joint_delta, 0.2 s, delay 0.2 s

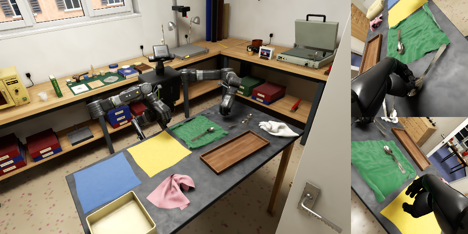R joints 123 68 -84 138 87 -79 53, 385 -195 116, 0 0 -100, 94 33 0, 21, tips 15 29 124, 21 64 125, 4 65 125, -12 65 121, -28 66 110. L joints 99 52 -76 94 108 -78 -34, 508 200 47, -5 11 -99, -21 97 12, 0, tips 16 -41 123, 22 -54 124, 5 -48 124, -10 -43 56, -22 -42 51. Torso joints 177. Base. Camera 1319 -738 823, -70 46 -54, 59 80 -8

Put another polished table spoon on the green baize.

R500500500500500500500499t500500500i500500500m500500500r500500500l500500500 L524475498465513448515500t496482492i499509496m500509495r500500499l501500500 B500500500
